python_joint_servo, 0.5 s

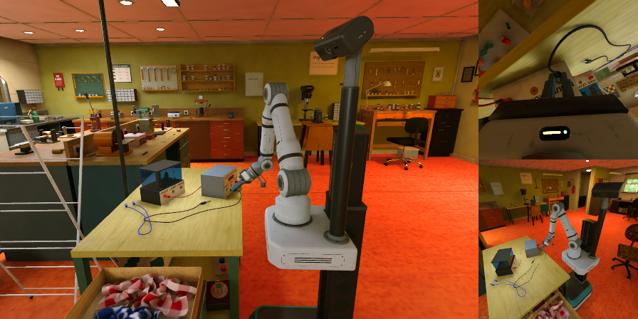R joints 72 26 141 95 47 -136, 329 -313 54, 76 1 -65, 28 90 34, 12. Torso joints 490. Base. Camera 224 998 569, 5 -96 -26, -100 -5 -1
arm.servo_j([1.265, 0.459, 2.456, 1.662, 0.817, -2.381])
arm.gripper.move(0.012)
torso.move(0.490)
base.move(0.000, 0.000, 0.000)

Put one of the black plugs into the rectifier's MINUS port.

arm.servo_j([1.191, 0.489, 2.415, 1.747, 0.802, -2.374])
arm.gripper.move(0.000)
